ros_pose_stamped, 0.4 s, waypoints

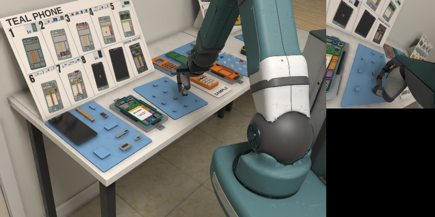R 14 -531 861, 3 -1 -100, -16 -99 0, 5, tips 18 32 107, 19 60 108, 6 45 64. Base. Camera 462 384 1507, -31 -75 -58, -94 34 7
pose: {position: {x: 0.0144, y: -0.5307, z: 0.8609}, orientation: {x: 0.997, y: -0.081, z: 0.017, w: 0.001}}
gripper: {position: 0.0049}
thumb: {thumb_x: 0.0175, thumb_y: 0.0324, thumb_z: 0.1065}
index: {index_x: 0.0186, index_y: 0.0601, index_z: 0.1078}
middle: {middle_x: 0.0065, middle_y: 0.0446, middle_z: 0.0642}
base: {forward: 0.0000, left: 0.0000, turn_left: 0.000}

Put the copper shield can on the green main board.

pose: {position: {x: 0.0157, y: -0.5314, z: 0.8608}, orientation: {x: 0.997, y: -0.081, z: 0.018, w: 0.001}}
gripper: {position: 0.0000}
thumb: {thumb_x: 0.0177, thumb_y: 0.0362, thumb_z: 0.1046}
index: {index_x: 0.0191, index_y: 0.0565, index_z: 0.1062}
middle: {middle_x: 0.0065, middle_y: 0.0446, middle_z: 0.0641}
base: {forward: -0.0860, left: -0.0092, turn_left: 0.224}
